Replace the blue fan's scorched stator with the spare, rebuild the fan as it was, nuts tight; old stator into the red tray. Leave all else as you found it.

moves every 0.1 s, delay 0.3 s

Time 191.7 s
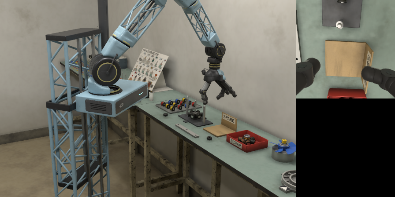C517 R588655741500600501589499545061t500448676i530624657m500532661r470625657e522499701

R516499475t500510490
R516500474t500508495
R516500474t500507499
R515500474t500495504m500497499
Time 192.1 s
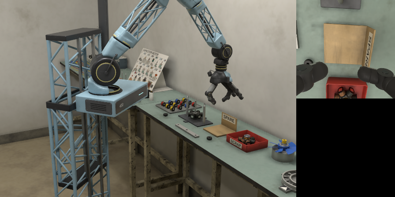C517 R595655730500600501589499545040t500463661i530624657m500527660r470625657e525500695

R516500474t500501501m500499500
R516500474t500503499
R516500474499501500500t500505498m500501500
R515500474t500504499
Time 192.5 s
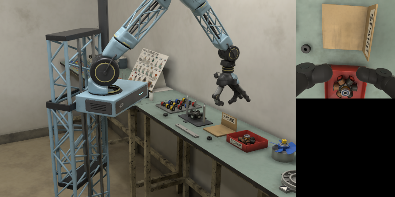C517 R602655719500600501589499545034t500467659i530624657m500525660r470625657e528501689

R516500475m500501500
R516500474
R516499474
R515499474
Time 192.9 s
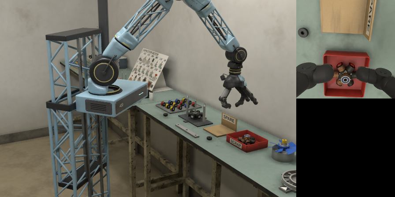C517 R608655708500600500590500545031t500471658i530624657m500525660r470625657e530503684

R515500475
R515501476
R513502478
R511504482
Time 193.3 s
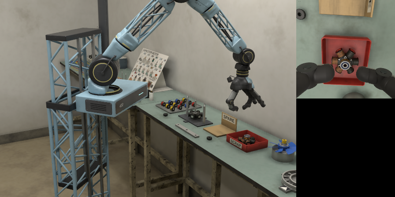C517 R615655697500600500590500545030t500472658i530624657m500526660r470625657e533505678

R509507485
R507512489
R505516492
R503518495
